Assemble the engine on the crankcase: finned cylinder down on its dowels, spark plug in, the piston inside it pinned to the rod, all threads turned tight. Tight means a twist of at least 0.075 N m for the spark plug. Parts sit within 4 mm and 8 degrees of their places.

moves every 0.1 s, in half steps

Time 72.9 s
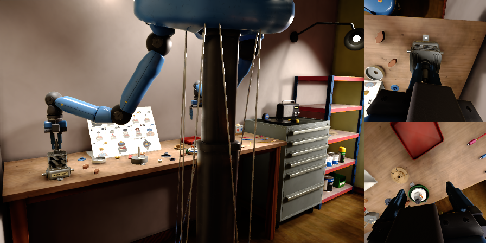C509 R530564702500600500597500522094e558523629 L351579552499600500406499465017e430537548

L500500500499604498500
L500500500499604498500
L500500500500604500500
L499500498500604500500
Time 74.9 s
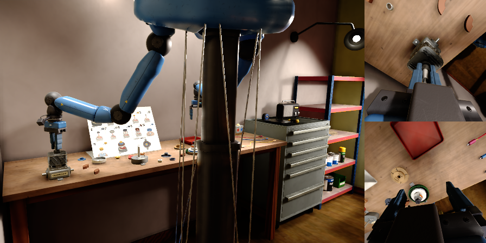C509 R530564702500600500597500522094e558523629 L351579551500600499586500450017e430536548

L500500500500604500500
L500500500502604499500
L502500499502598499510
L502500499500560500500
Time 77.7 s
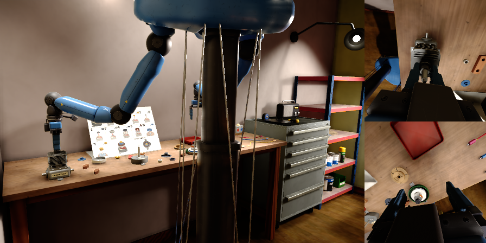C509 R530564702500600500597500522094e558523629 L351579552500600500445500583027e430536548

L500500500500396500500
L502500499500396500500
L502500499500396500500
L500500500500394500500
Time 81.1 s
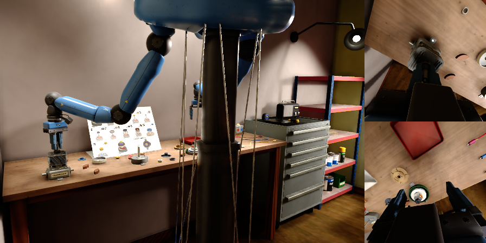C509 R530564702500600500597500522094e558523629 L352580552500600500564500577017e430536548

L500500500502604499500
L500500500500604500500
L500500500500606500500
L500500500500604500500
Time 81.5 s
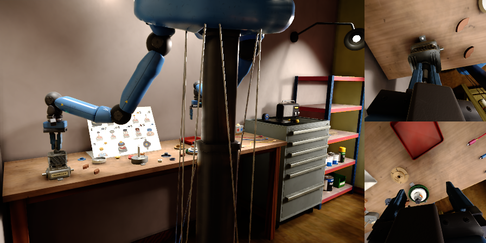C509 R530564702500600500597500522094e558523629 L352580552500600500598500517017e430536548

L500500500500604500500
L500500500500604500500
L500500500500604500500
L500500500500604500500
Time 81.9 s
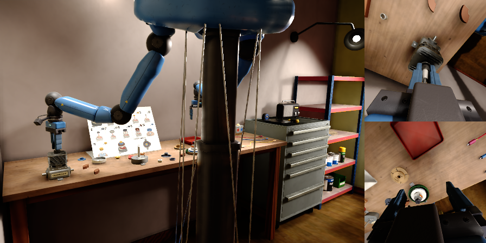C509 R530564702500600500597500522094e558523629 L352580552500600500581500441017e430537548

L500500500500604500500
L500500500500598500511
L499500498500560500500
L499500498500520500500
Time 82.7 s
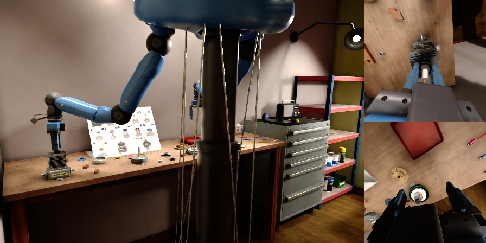C509 R530564702500600500597500522094e558523629 L351580551500600500517500401028e430537548

L500498500500456500500
L500498500500416500500
L500500500500398500500
L502500499500396500500
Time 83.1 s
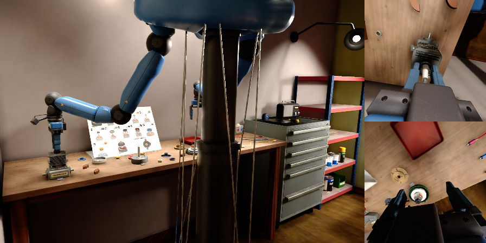C509 R530564702500600500597500522094e558523629 L351580552500600500565500424028e430536548

L502500499500396500500
L500500500500396500500
L500498500500394500500
L500498500500394500500
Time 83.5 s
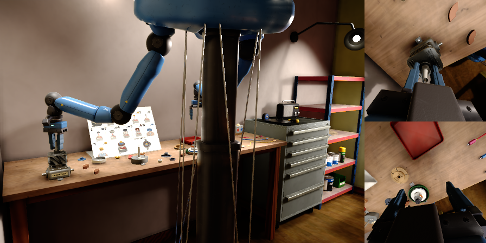C509 R530564702500600500597500522094e558523629 L352580552500600500600500494028e430536548

L500500500500396500500
L500500500500396500500
L500500500500396500500
L499500498500396500500
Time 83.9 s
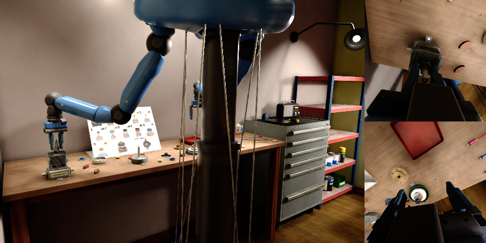C509 R530564702500600500597500522094e558523629 L352580552500600500573500568028e430536548

L499498498500396500500
L502498499500396500500
L502500499500396500500
L500500500500394500500
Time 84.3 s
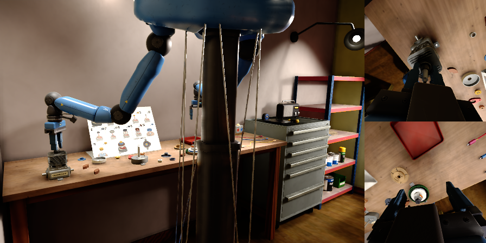C509 R530564702500600500597500522094e558523629 L352580551500600500502500600028e430536548

L500500500501394502500
L500500500501396502500
L500500500500396500500
L500498500502396499500
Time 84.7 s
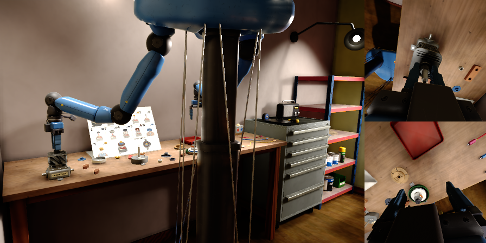C509 R530564702500600500597500522094e558523629 L351580551500600500429500570028e430536548

L500498500502396499500
L502500499500396500500
L500500500500396500500
L500500500500394500500
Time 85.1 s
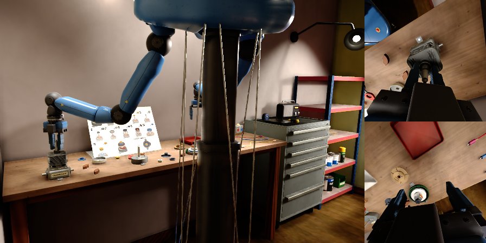C509 R530564702500600500597500522094e558523629 L352580552500600500400500498028e430536548

L499498498500396500500
L502500499500404500500
L500500500500440500500
L500500500500480500500
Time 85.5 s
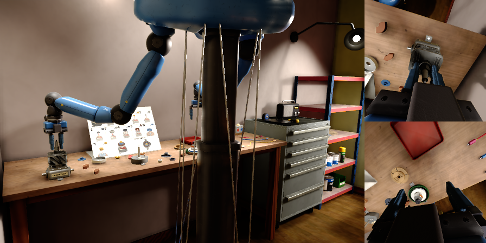C509 R530564702500600500597500522094e558523629 L352580552500600500422500437028e430536548

hold
L500498500500500500471
hold
hold
L502500499
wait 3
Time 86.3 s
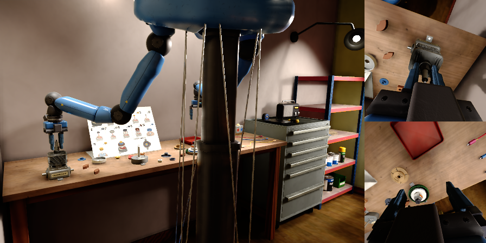C509 R530564702500600500597500522094e558523629 L352580552500600500423500436028e430537548

hold
hold
hold
hold
hold
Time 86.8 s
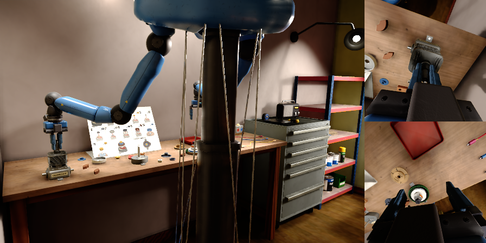C509 R530564702500600500597500522094e558523629 L352580552500600500423500436017e430537548

L500500500500546500500
L500500500500590500500
L500500500500602500500
L500500500500604500500
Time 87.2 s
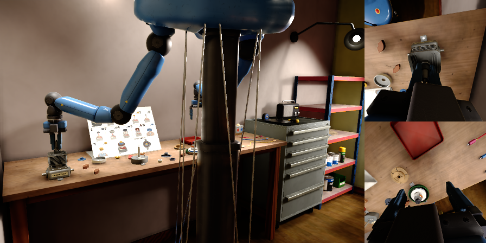C509 R530564702500600500597500522094e558523629 L352580552500600500403500474017e430536548

L500500500500606500500
L500500500500604500500
L500500500500604500500
L500500500500604500500
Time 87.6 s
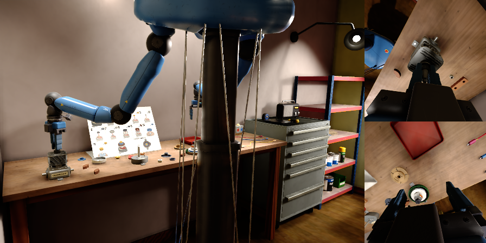C509 R530564702500600500597500522094e558523629 L352580552500600500414500552017e430536548

L500500500500606500500
L500500500500604500500
L500500500500604500500
L500500500500604500500
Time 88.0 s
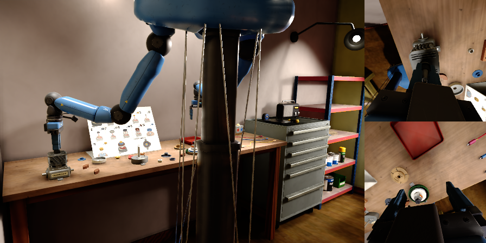C509 R530564702500600500597500522094e558523629 L352580552500600500488500599017e430536548

L500500500500604500500
L500500500500604500500
L500500500500604500500
L500500500500606500500
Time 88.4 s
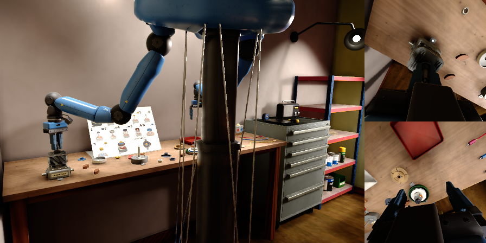C509 R530564702500600500597500522094e558523629 L352580552500600500555500583017e430536549

L500500500502606499500
L500500500502604499500
L500500500500604500500
L500500500500604500500
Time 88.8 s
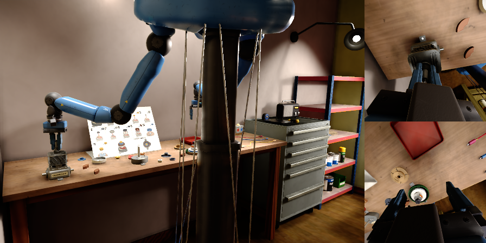C509 R530564702500600500597500522094e558523629 L352580552500600500600500507017e430536548

L500500500500604500500
L500500500500606500500
L500500500500604500500
L500500500500604500500
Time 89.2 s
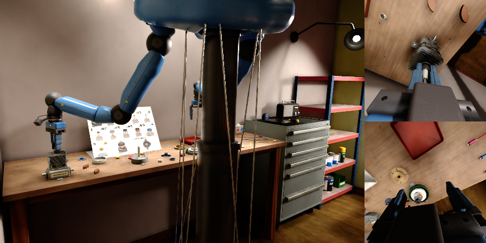C509 R530564702500600500597500522094e558523629 L352580552500600500575500433017e430537548

L500500500500604500500
L500500500500598500510
L500500500500560500500
L500500500500520500500
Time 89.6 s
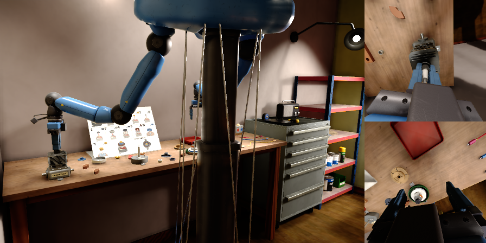C509 R530564702500600500597500522094e558523629 L352580552500600500518500402017e430537548

hold
hold
hold
hold
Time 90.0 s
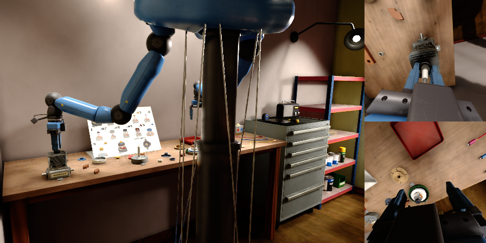C509 R530564702500600500597500522094e558523629 L352580552500600500517500401027e430537548

hold
L499498498500492500500
L499498498500456500500
L500500500500416500500
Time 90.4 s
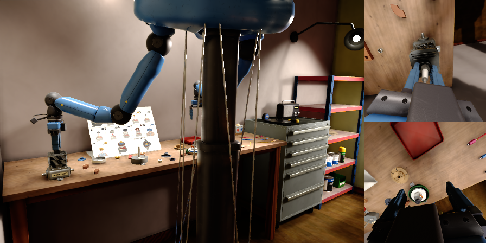C509 R530564702500600500597500522094e558523629 L351580551500600500531500405027e430536548

L502500499500398500500
L500500500500396500500
L500500500500396500500
L500498500500396500500
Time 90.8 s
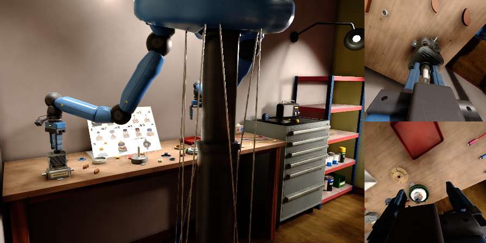C509 R530564702500600500597500522094e558523629 L351580552500600500590500455027e430536548

L502498499500396500500
L500500500500396500500
L500500500500396500500
L500500500500394500500
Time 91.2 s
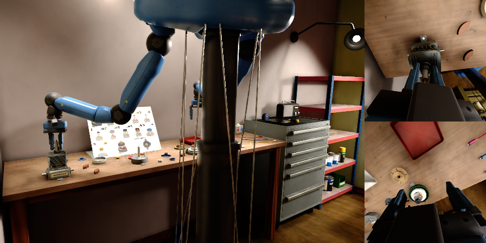C509 R530564702500600500597500522094e558523629 L352580552500600500594500534027e430536548

L500500500500394500500
L500500500500396500500
L500498500500396500500
L502498499500396500500
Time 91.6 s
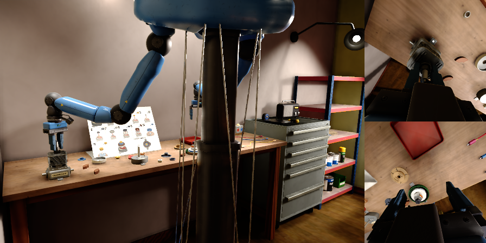C509 R530564702500600500597500522094e558523629 L351580552500600500550500587027e430536548

L501498498500396500500
L499500498500396500500
L500500500500396500500
L500500500500396500500
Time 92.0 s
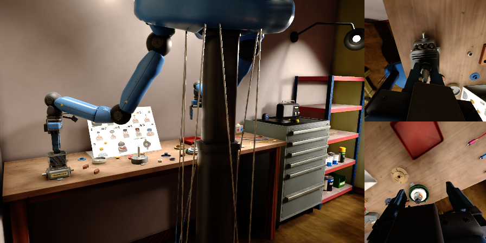C509 R530564702500600500597500522094e558523629 L352580551500600500472500596027e430536548

L500500500501396502500
L500500500501396502500
L502500499500394500500
L500498500500394500500
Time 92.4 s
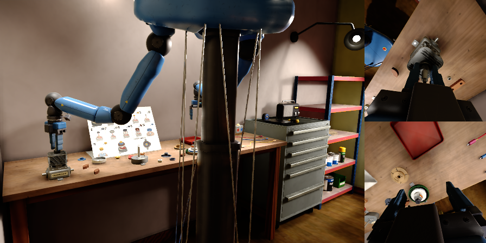C509 R530564702500600500597500522094e558523629 L352580551500600500407500537027e430537548

L500498500500396500500
L500500500500396500500
L500500500500396500500
L500500500500402500500
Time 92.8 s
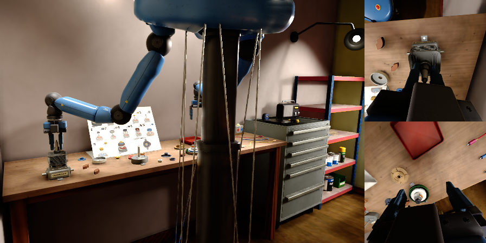C509 R530564702500600500597500522094e558523629 L351580552500600500405500468027e430536548

L500498500500440500500
L500498500500480500500
hold
L502500499500500500472
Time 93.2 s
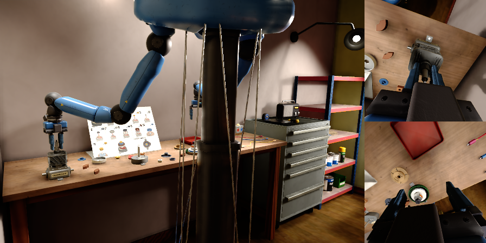C509 R530564702500600500597500522094e558523629 L351580552500600500423500436027e430536548

hold
hold
hold
hold
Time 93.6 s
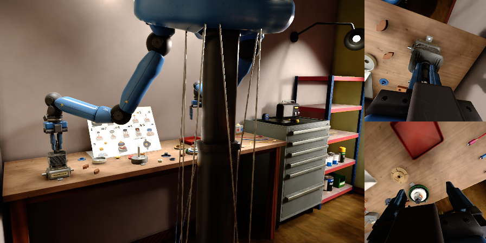C509 R530564702500600500597500522094e558523629 L352580552500600500423500436017e430536548

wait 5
L499500498
hold
hold
L500502500500546500500
L500502500500592500500
L500502500500606500500
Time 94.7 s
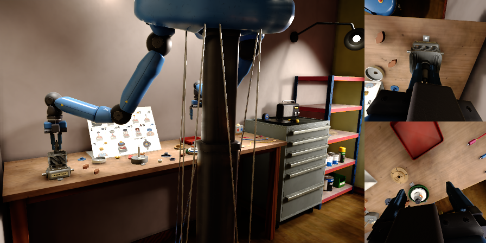C509 R530564702500600500597500522094e558523629 L352580552500600500406500466017e430536548

L500502500500608500500
L500502500500608500500
L499502498500608500500
L499502498500606500500
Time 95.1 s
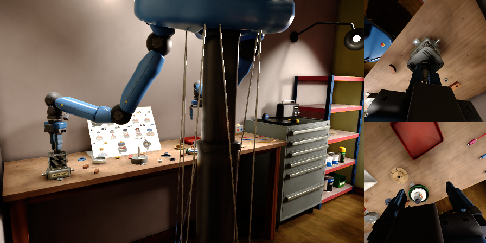C509 R530564702500600500597500522094e558523629 L352580552500600500407500537017e430536548

L500502500500602500500
L500502500500584500500
L500502500500564500500
L500502500500556500500
